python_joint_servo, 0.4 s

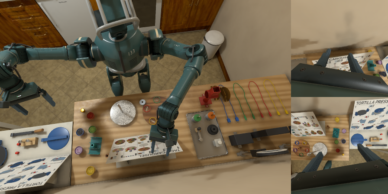R joints 155 64 -115 93 -67 104 17, 409 -370 1306, 33 6 -94, 21 -98 1, 110. L joints 128 27 -119 75 -74 53 27, 654 139 1227, 64 -20 -75, -31 -95 -1, 55. Torso joints 422. Base. Camera 660 87 1920, -36 3 -93, 12 99 -2
right.servo_j([2.709, 1.117, -2.007, 1.629, -1.163, 1.816, 0.297])
right.gripper.move(0.110)
left.servo_j([2.243, 0.477, -2.079, 1.308, -1.285, 0.921, 0.469])
left.gripper.move(0.055)
torso.move(0.422)
base.move(0.000, 0.000, 0.000)

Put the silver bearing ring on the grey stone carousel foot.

left.servo_j([2.189, 0.696, -2.048, 1.644, -1.310, 0.790, 0.289])
left.gripper.move(0.070)
